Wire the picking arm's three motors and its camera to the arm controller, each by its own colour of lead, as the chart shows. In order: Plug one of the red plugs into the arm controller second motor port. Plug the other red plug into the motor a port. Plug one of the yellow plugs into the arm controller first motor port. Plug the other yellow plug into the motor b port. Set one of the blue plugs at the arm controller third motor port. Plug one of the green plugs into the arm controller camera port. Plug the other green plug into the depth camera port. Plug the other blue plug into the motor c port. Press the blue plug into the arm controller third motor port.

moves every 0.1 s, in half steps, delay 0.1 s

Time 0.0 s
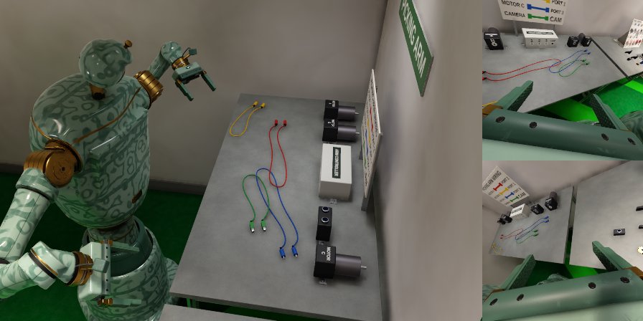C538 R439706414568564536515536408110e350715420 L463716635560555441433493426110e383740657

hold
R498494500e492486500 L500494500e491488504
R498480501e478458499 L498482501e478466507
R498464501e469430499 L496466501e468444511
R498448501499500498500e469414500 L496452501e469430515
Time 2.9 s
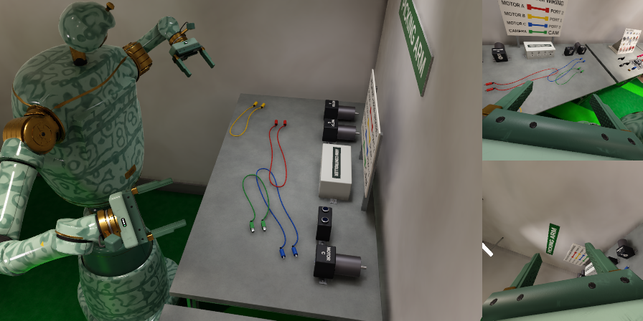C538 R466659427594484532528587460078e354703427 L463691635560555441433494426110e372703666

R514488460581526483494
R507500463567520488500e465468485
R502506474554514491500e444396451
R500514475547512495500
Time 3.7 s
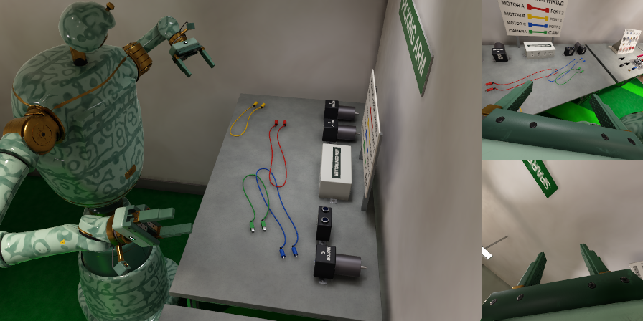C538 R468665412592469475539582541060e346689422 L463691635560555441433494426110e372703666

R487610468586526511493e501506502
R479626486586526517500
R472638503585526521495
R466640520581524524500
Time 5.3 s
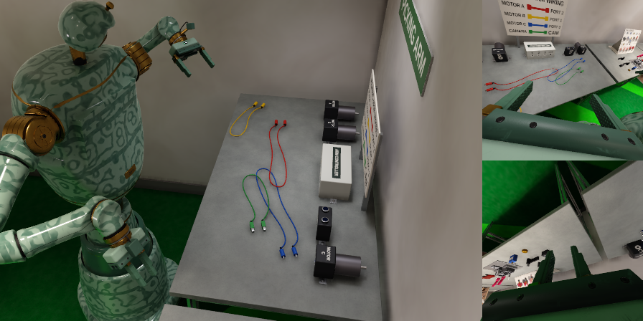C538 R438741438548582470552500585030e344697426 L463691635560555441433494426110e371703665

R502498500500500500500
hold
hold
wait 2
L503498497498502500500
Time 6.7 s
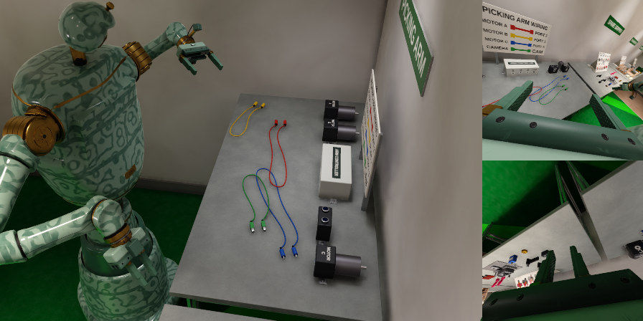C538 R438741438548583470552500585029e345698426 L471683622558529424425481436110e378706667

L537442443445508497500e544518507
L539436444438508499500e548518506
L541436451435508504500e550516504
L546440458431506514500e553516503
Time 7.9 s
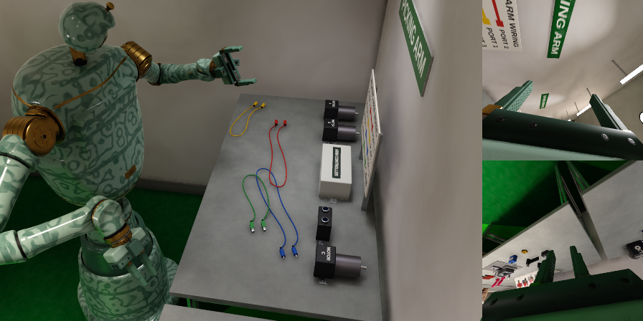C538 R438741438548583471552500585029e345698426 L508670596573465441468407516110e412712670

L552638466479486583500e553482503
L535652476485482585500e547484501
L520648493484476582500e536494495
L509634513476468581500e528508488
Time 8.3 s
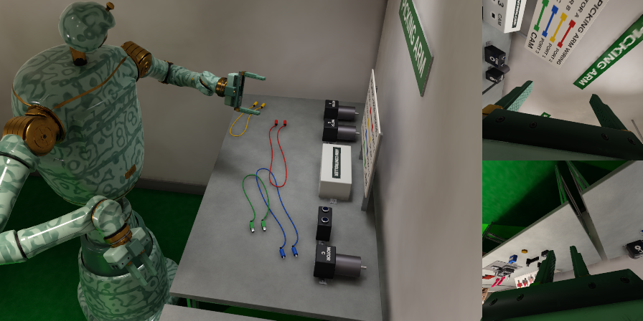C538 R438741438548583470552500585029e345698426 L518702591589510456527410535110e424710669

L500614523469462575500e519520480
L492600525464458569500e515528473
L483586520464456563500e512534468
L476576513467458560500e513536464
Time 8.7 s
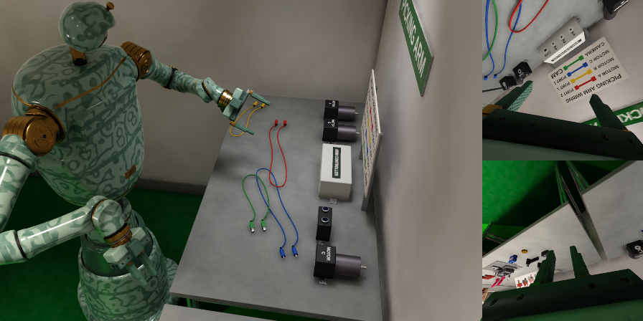C538 R438741438548583471552500585029e345698426 L517722594586542472549439562110e426714666

L470566505472462555500e514534462
L468556498476464548500e514532462
L467546494477468542500
L471534491479470536500
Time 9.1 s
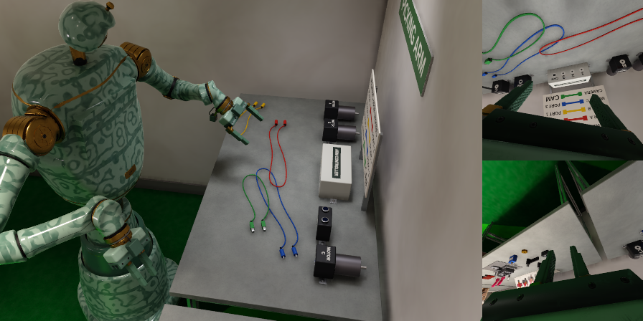C538 R438741438548583470552500585029e345698426 L511735595572567483546472585110e428721658

L474526489482474531500
L478518488485478525500
L480512491486482521500
L484508492489484518500
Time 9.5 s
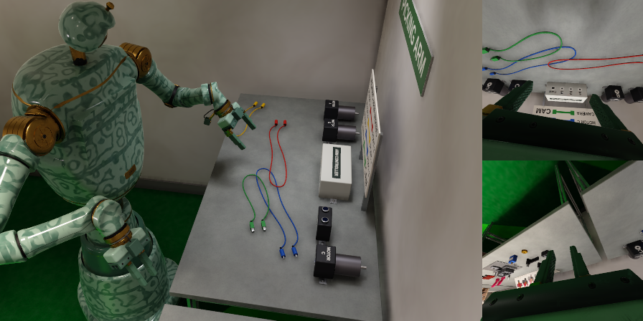C538 R438741438548583471552500585029e345698426 L505740592560579485533492594110e430727651

L489506493493488513500e505512479
L493504494496494507500e502510482
L497500497497496503500
hold
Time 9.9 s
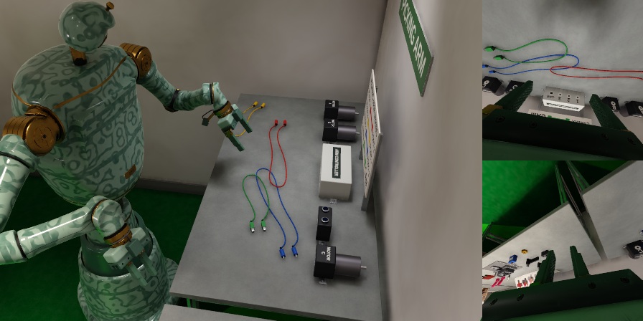C538 R438741438548583471552500585029e345698426 L503741591554583485526500596110e431729647

hold
hold
B502502501
B506507504
B510513507
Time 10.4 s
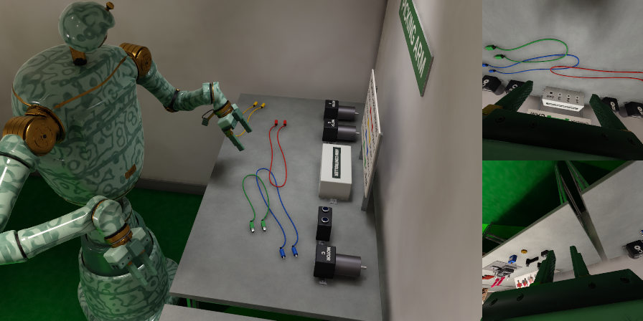C538 R439741439548582471552500586029e347698426 L504741592554583486525500597110e432729647

B514519509
L501502502 B519524512
B523529515
B526534517
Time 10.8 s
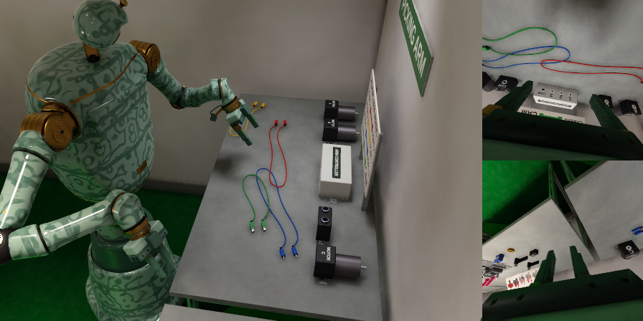C538 R452741446549582472549500587029e357698430 L512741601555583487523500597110e437729653

B529537519
B531540520
B532542521
B533543522
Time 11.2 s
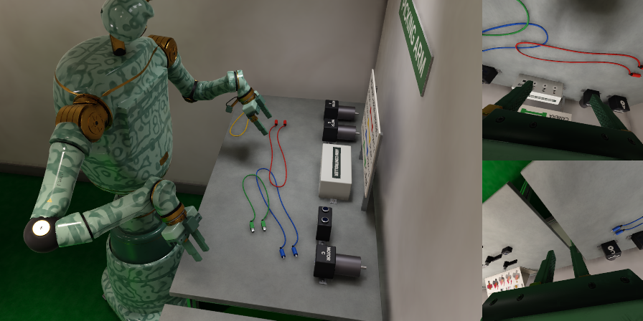C538 R475741460551583475544500590029e380698439 L527741618555583490517500599110e448729665

B533542522
B532541521
B530539520
B529537519
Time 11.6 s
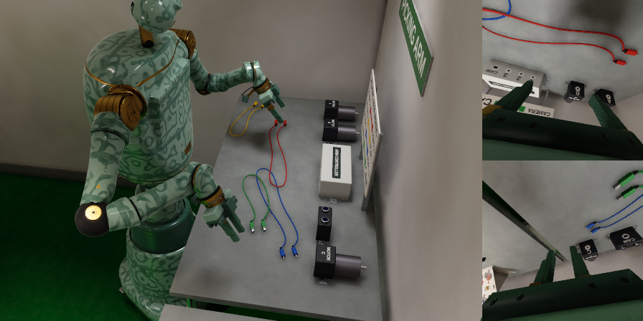C538 R500741478552583478539500592029e407698450 L542741639556583494511500599110e460729681

B526533517
B522529514
B518523511
B514517509
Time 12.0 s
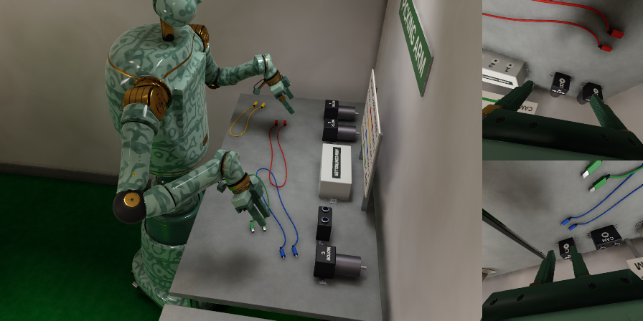C538 R518741492553583480534500594029e427698461 L552741655556583496506500600110e469729694

B509511506
B504506503
hold
R496498498
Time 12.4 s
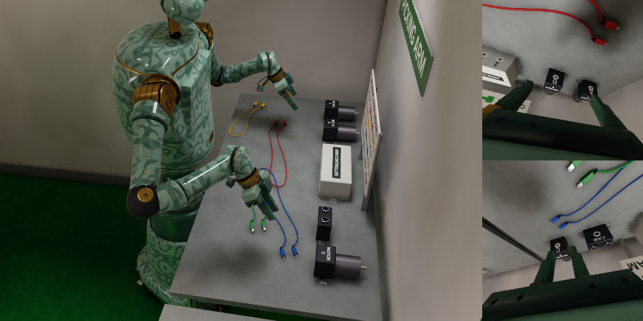C538 R524741497553583481533500594029e435698465 L555741660556583497505500600110e473729699

hold
hold
hold
hold
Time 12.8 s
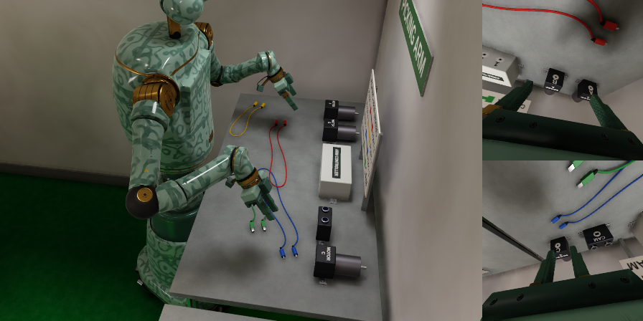C538 R524741497553583481533500594029e435698465 L555741660556583497505500600110e473729699

E499500
E486504
E458511
E424520
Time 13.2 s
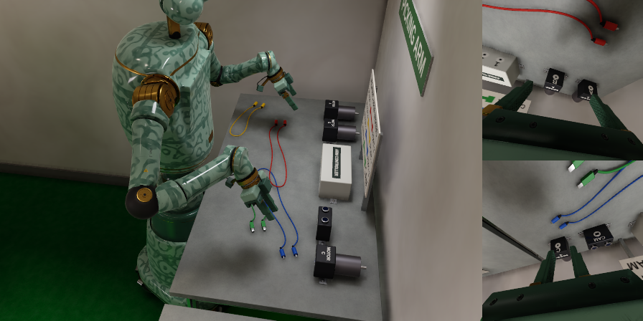C538 R524741497553583481533500594029e435698465 L555741660556583497505500600110e473729699

E396527
E385530
E394528
E422520
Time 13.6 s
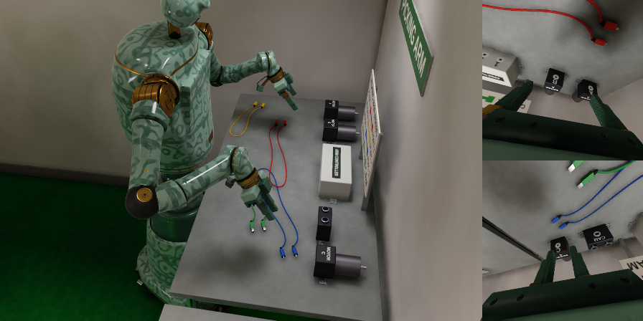C538 R524741497553583481533500594029e435697465 L555741660556583497505500600110e473729699

hold
hold
hold
hold
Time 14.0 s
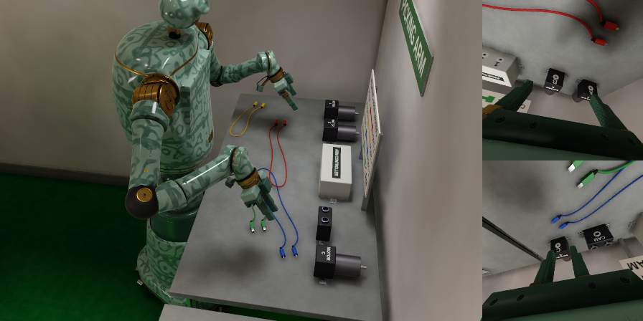C538 R524741497553583481533500594029e435697465 L555741660556583497505500600110e473729699

hold
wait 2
L499508504498492502496
L498516511497484507484
L495528517494470511500
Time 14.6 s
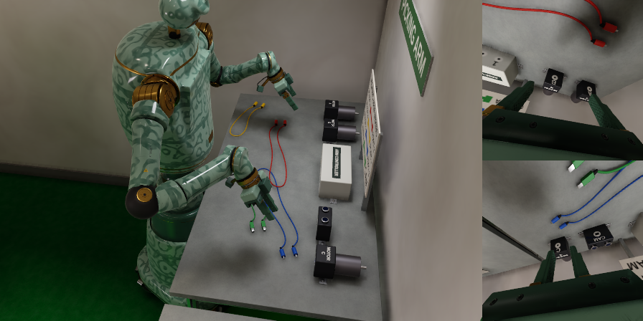C538 R524741497553583481533500594029e435697465 L555742660555583499501501600094e473730699

L494536523490456514487
L493540526489446514500
L493538526488442511487
L492536524489440508500
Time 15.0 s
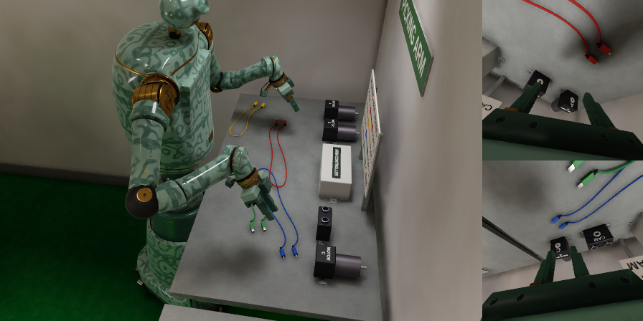C538 R524741497553583481533500594029e435698465 L554751666544589510464507593068e472735690

L494536523491438506487
L494536523493438503500
L492534524497438505487
L490534524503440506500
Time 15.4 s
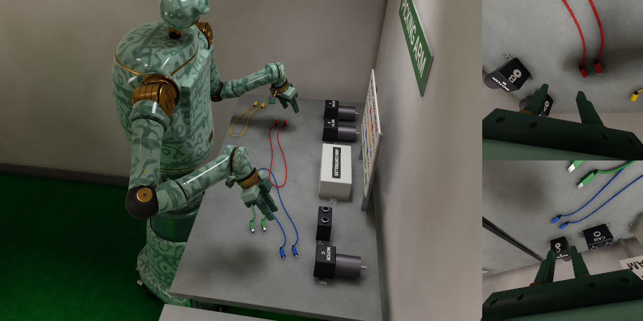C538 R524741497553583481533500594029e435698465 L552759671533591523427509567042e472740678

L491534526509440506490
L491534526515442505500
L493532526517448505496e517504460
L494526522515462501500
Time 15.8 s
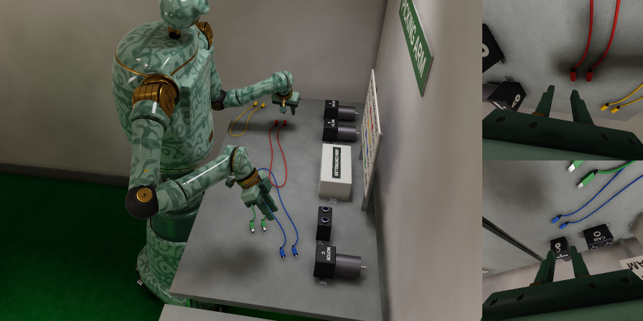C538 R524741497553583481533500594029e435698465 L550765675518590540407502537028e474741668

L495518515510476500500
L497510507
L498502502502496500500
hold
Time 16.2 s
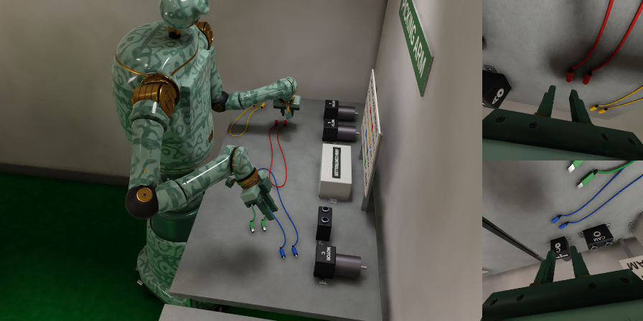C538 R524741497553583481533500594029e435698465 L550768678511587548402500522028e476741665

hold
L496508501500496500500
L494520503498492500500
L491534504498486500500
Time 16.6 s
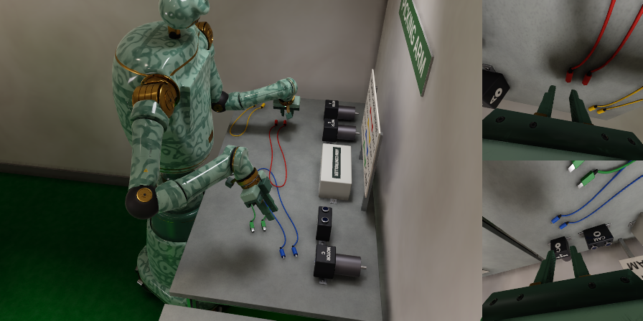C538 R524741497553583481533500594029e435698465 L549770678510587548402500520028e476742664

L487542507500484500500
L489542504500486500500e494500511
L494536503500492500500
L498528500
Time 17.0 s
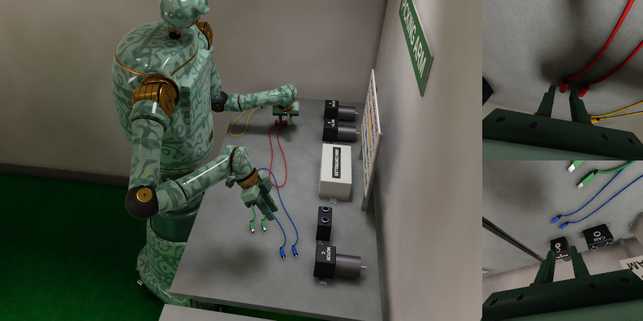C538 R524741497553583481533500594029e435698465 L547779679504588548400500509028e475742666

L498520500
L498510500
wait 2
L500504498
L500500498
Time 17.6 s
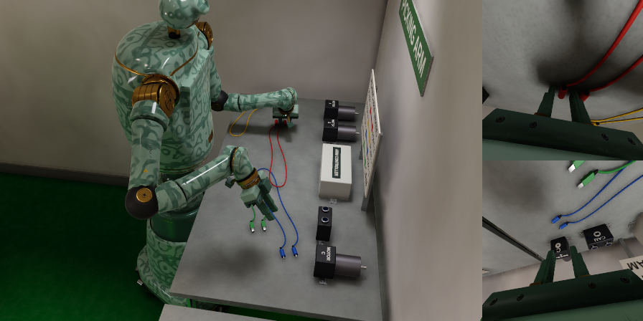C538 R523741497553583481533500594029e435698465 L547780679504587549400500509028e475742667

L500498498
L500498498498500498472
hold
L500498500500500500500
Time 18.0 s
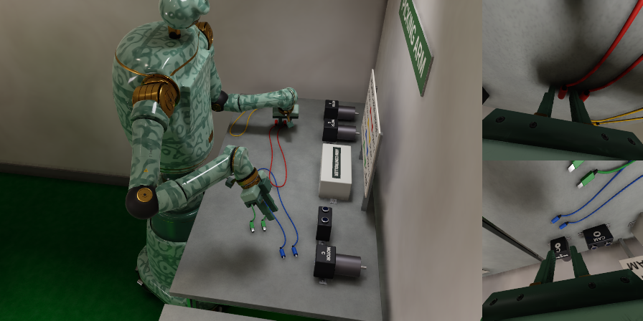C538 R524741497553583481533500594029e435698465 L547780679504588548400500509016e475742666

hold
L500498500
L500486500
L500468498500502500500
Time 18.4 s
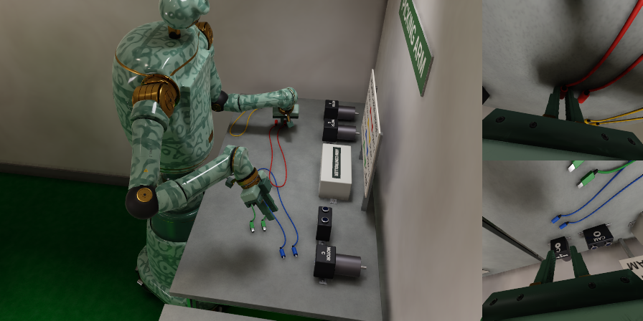C538 R524741497553583481533500594029e435698465 L547780679504588548400500509012e475742666

L502442487494514499500
L506424470487528498500e502502477
L512430445483542495500e501500484
L515448422478552494500e498500492
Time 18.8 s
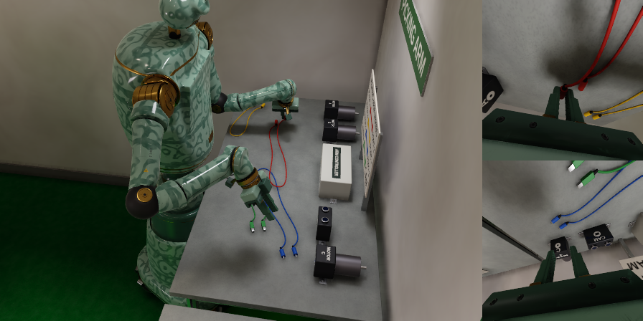C538 R524741497553583481533500594029e435697465 L548768674512590541403502523012e475742662

L519470409478558492500e496500509
L519486407482560491500e497498529
L519494407488562492500e501496538
L516496405493562493500e510492539
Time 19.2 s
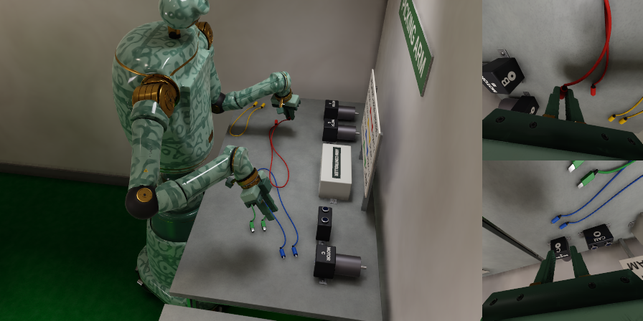C538 R524741497553583481533500594029e435698465 L552762658528593523417512554012e474742664

L514496406497564494500e520490531
L514496406501564496500
L514496406507564497500
L514496406511562496500
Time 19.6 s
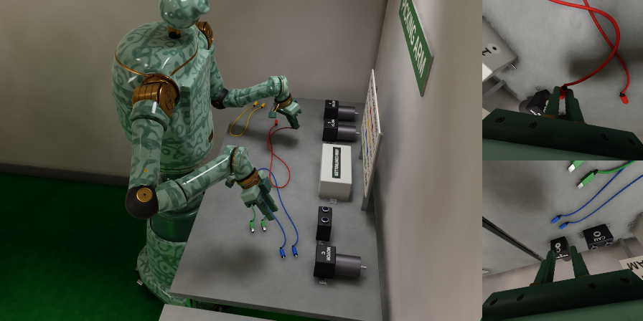C538 R524741497553583481533500594029e435698465 L555761639538592506450516585012e478740669

L518500401515562495500
L523504400517560493500
L532514402514556489500
L536522412510550486500e552476496
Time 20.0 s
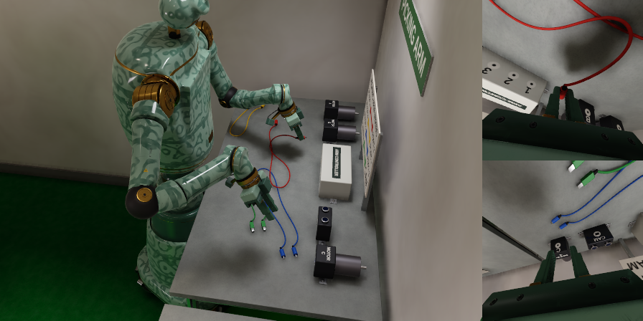C538 R524741497553583481533500594029e435698465 L559761619542591498491507599012e488738667

L533524437506536489500e540480498
L524518465503520493500e524488499
L511510486501508496500
L503504495
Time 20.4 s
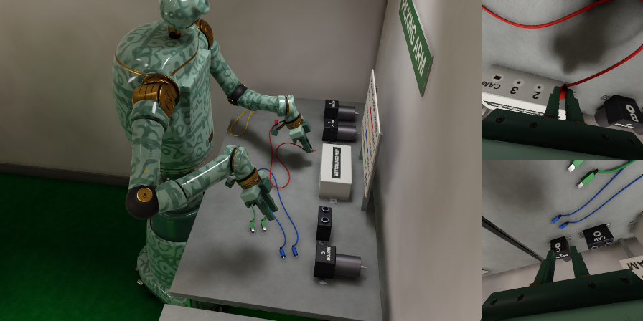C538 R524741497553583481533500594029e435698465 L566765605547588491518501598012e496734665

hold
hold
L498504492
L498510480
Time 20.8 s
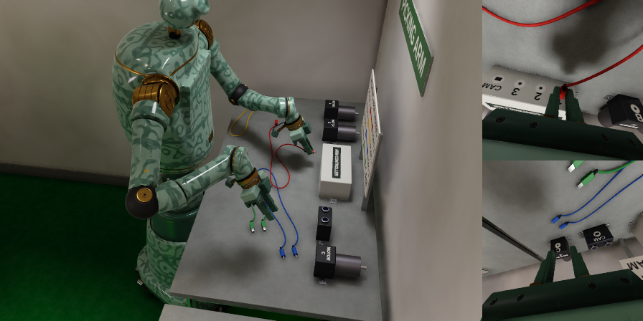C538 R524741497553583481533500594029e435698465 L566766604548587491519500598012e496734665

L497518464
L497526454
L501526451500500498500
L504522456
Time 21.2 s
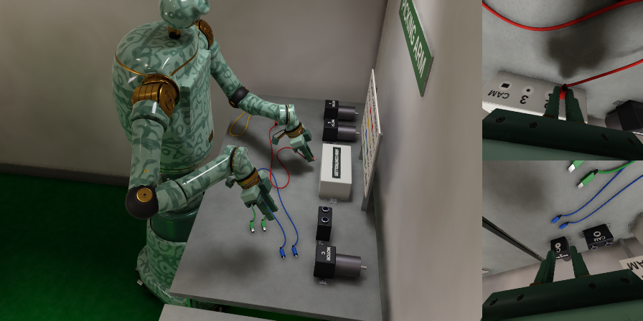C538 R524741497553583481533500594029e435698465 L566771595548587491519500598012e497734658

L509510474
L514502489
L518500497
L518500499
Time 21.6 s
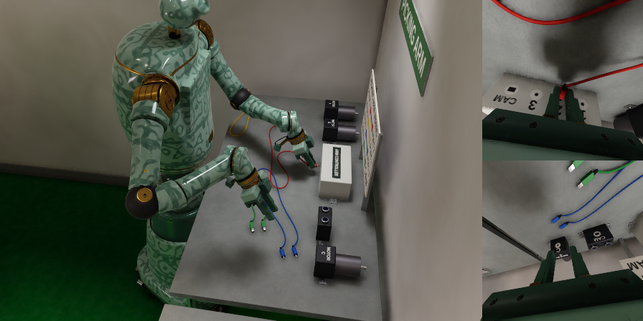C538 R524741497553583481533500594029e435698465 L568772591548587491519500598012e498733654

L516498499
L518500499
L520500498
L522500498
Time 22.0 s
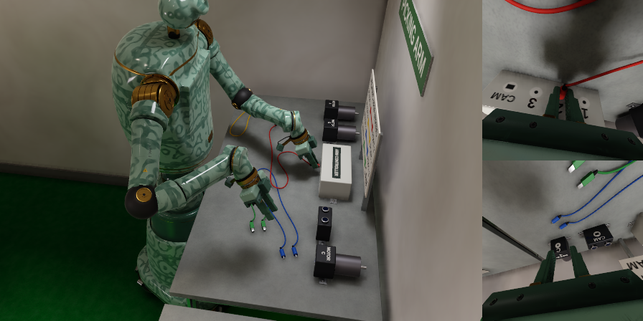C538 R523741497553582481533500594029e435698465 L570772591547588491519500598012e500732653

hold
L514500497
hold
hold
L510500498
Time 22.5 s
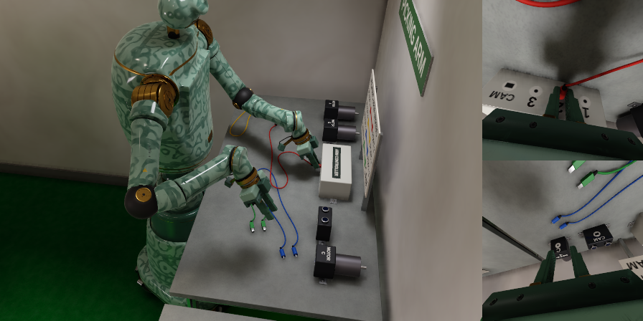C538 R523741497553582481533500594029e435698465 L571772591547588491519500598012e501731652

L504500499
L500500500
L496500501
hold
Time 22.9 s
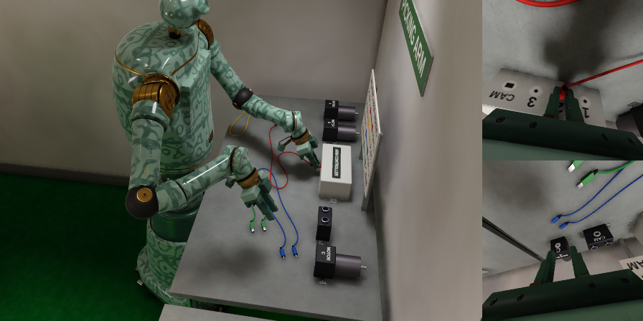C538 R524741497553583481533500594029e435698465 L571772591548587491519500598012e501732653

hold
L496500501500500500515
hold
hold
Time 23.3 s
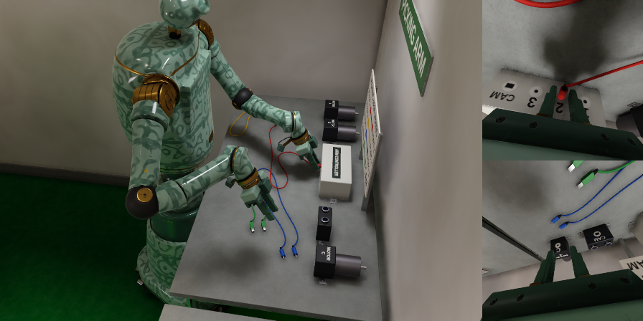C538 R524741497553583481533500594029e435698465 L571772591548587491519500598027e500732653

hold
L498496500
L492484502e503498506
L485468507500498500500
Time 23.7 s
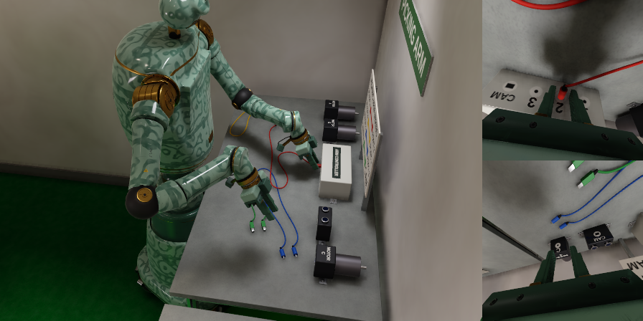C538 R524741497553583481533500594029e435698465 L570772591548587491519500598027e500732653

L471448528497488505500
L457438551492476510500
L454452580486462513500
L460476601482452514500
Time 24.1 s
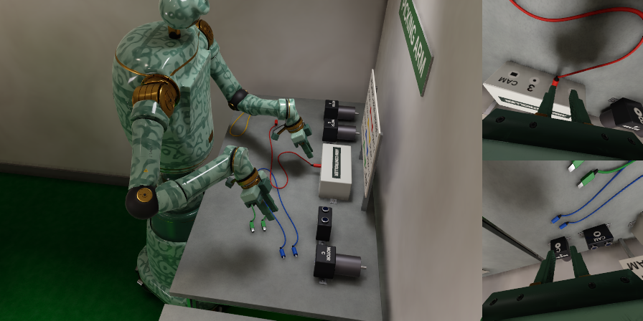C538 R524741497553583481533500594029e435697465 L564761598546589492507505600027e496734655

L467494612480444512500
L471502614478438510500e436522529
L473504611479436508500
L472504609483436505500
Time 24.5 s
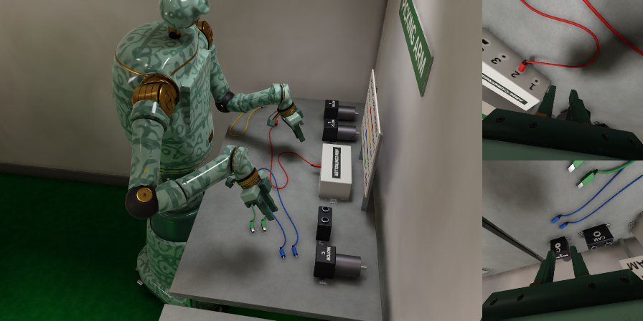C538 R524741497553583481533500594029e435697465 L557760621541591495467520592027e483740661

L472504607489434506500
L472506607496432509500e458510482
L472506607504432511500e474506468
L470506608513434514500e487504456
